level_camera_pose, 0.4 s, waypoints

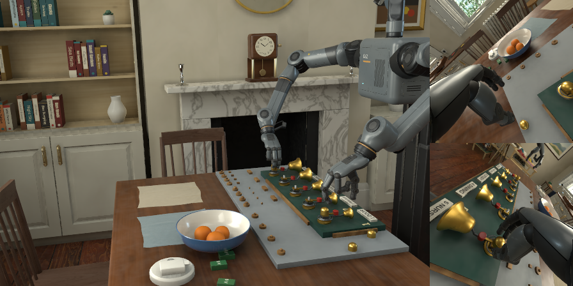R 250 563 1849, -1 100 1, 13 1 -99, 31, tips 17 23 123, 26 70 125, 6 71 124, -13 40 66. L 357 472 1196, 0 100 0, 98 0 18, 63, tips 17 -7 124, 27 -86 125, 6 -87 125, -13 -40 67. Base. Camera 654, -1 24 97, 100 3 0
R562641712499600501513501401031t500500500i500500500m500500500r500500500 L589618549500600500598500518063t500500500i500500500m500500500r500500500 B500500500

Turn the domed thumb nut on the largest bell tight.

R562640712499600500583501444031i500499500m500499500 Lm500499500r500500499
